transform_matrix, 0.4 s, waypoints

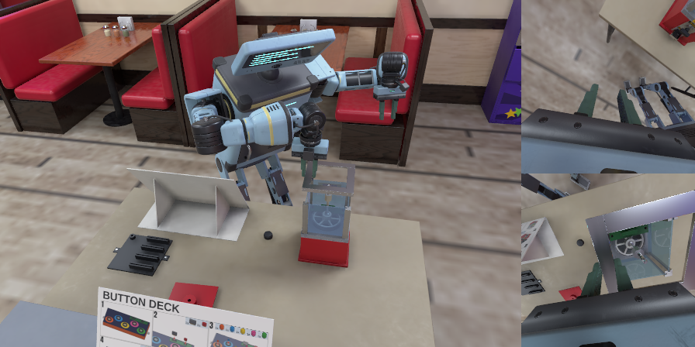R 478 -89 318, -1 -1 -100, 70 71 -1, 23. L 377 370 344, 15 -8 -99, -43 -90 1, 36. Base. Camera 1305 -739 1074, -71 40 -58, 52 85 -5
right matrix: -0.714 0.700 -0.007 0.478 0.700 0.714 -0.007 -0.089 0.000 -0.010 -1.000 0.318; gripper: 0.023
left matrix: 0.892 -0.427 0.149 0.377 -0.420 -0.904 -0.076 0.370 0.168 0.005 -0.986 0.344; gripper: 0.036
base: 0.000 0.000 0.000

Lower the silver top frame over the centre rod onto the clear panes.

right matrix: -0.714 0.700 0.007 0.490 0.700 0.714 0.002 -0.100 -0.003 0.006 -1.000 0.303; gripper: 0.000
left matrix: 0.892 -0.427 0.150 0.377 -0.420 -0.904 -0.076 0.370 0.168 0.005 -0.986 0.344
